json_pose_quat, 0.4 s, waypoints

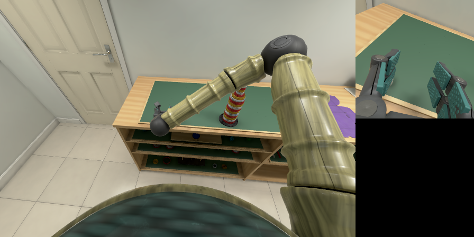R 694 133 120, 88 9 -47, 10 -99 0, 60. Base. Camera 129 6 687, 67 6 -74, 8 -100 0
{"arm": {"position": [0.694, 0.133, 0.120], "rotation": [0.026, -0.856, -0.044, -0.514], "gripper": 0.060}, "base": [0.000, 0.000, 0.000]}

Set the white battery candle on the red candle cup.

{"arm": {"position": [0.698, 0.190, 0.092], "rotation": [0.022, -0.857, -0.030, -0.515]}}
